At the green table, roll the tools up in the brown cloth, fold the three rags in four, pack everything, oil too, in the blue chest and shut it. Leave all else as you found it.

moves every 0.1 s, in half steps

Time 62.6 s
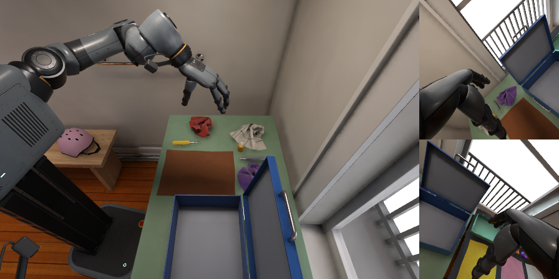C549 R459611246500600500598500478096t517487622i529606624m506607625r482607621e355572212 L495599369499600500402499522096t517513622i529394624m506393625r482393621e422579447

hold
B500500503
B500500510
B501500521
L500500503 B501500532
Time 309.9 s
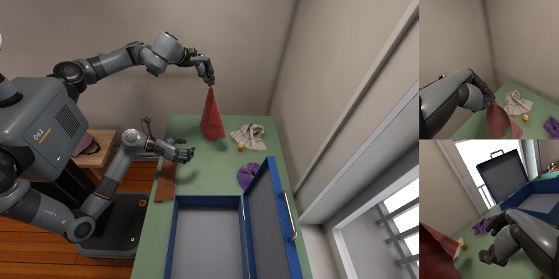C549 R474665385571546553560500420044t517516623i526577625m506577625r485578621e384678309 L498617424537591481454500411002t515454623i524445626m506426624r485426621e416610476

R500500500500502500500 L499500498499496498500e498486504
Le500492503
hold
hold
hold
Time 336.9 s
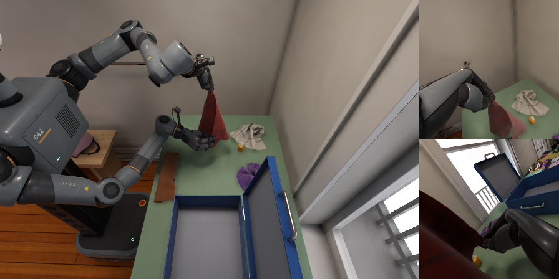C549 R500669399588534532534500406000t517539625i524550625m506549626r487547621e410658330 L498617414533594498493500400001t515453623i524445626m506426624r485426621e424584460

hold
hold
hold
hold
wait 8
R500498500 L498500501
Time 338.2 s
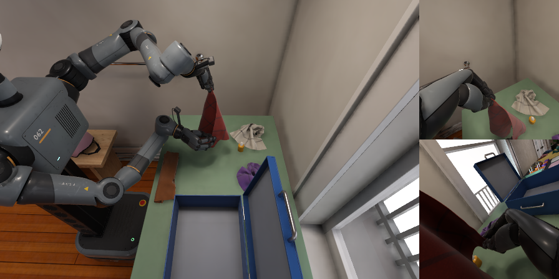C549 R500669399588534532534500406000t517539625i524550625m506549626r487547621e410658330 L498617414533594498493500400001t515453623i524445626m506426624r485426621e424584460

R500496500500498500500e508496494 L500502503500502500500e495492504
R498494501500496503500e509494490 L499502506501506502500
R498494501498494504500 L498502510501508502500
R500490503498492507500 L497502513500510500500
R500488503496490508500 L497504515500512500500
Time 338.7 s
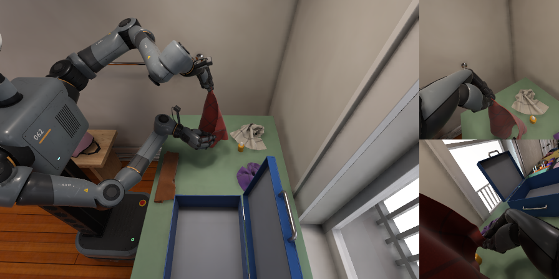C549 R500667399585538536539500408000t517539625i524551625m506549626r487547621e412658327 L498618416532595496486501401001t515453623i524445626m506426624r485426621e422583463

R498486504495488509500 L500504518498514501500
R498484504495486512500 L499506521498518501500
R498482504495484512500 L499508524500520500500
R498480504495482512500 L496508527501522502500
R497480505492482512500e516484479 L497508528501522502500
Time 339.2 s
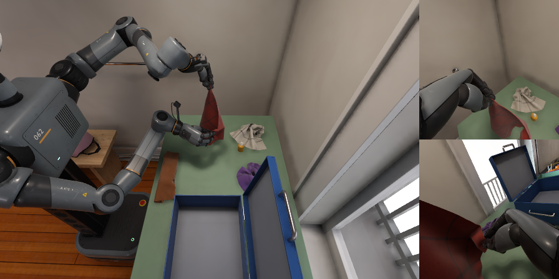C549 R499663401574549545552500415000t517539625i524551625m506549626r487547621e413657323 L498620423530595490468500405001t515453622i524446626m506426624r485426621e416584471

R498480504490482513500e519480479 L497508528500522500500
R499480506490482513500e516484484 L499508527500522500500
R499478506492482512500e511488488 L499508530501524502500
R498478507492482512500e511486491 L499508530501524502500
R497480505490482513500 L497510528500522500500
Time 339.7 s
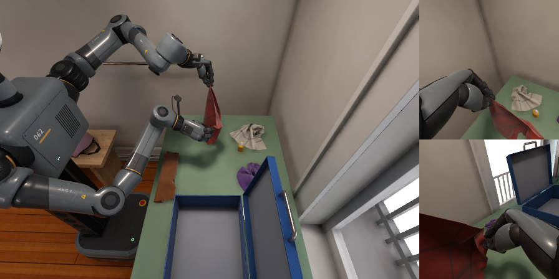C549 R498658403560561551565500424000t516539625i524551625m506549626r487547621e417653319 L497622430526595485449500414000t515452622i524446626m506426624r485426621e407585479

R497480505489482512500 L499510527500522500500
R498480507489482512500 L499508527501524502500
R499480506489482512500 L497508528500524503500
R498480507489482512500 L497508528498522501500
R498478507488482510500e521466491 L497508528500522500500
